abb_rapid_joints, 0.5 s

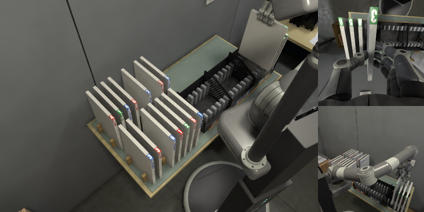R joints 83 67 93 80 -105 121 -149, 525 -366 431, -3 8 -100, -30 95 8, 10, tips 0 -17 175, 30 16 178, 0 16 177, -30 16 178. Torso joints 977. Base. Camera -269 612 1261, 53 -23 -82, -42 -91 -2
MoveAbsJ [82.7,66.8,92.9,80.2,-104.7,121.4,-149.0], vmax, fine, tool0;
g_MoveTo 10.3;
Set_thumb [0.0,-17.3,174.7];
Set_index [30.3,16.2,177.8];
Set_middle [0.0,16.3,177.3];
Set_ring [-30.3,16.2,178.1];
Set_torso [977.0];
Set_base [0.0,0.0,0.0];

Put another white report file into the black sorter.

MoveAbsJ [82.0,68.1,92.3,80.6,-104.9,119.4,-147.7], vmax, fine, tool0;
g_MoveTo 0.0;
Set_thumb [0.0,1.2,166.1];
Set_index [30.3,5.3,173.9];
Set_middle [0.0,6.8,173.6];
Set_ring [-30.3,4.6,173.9];
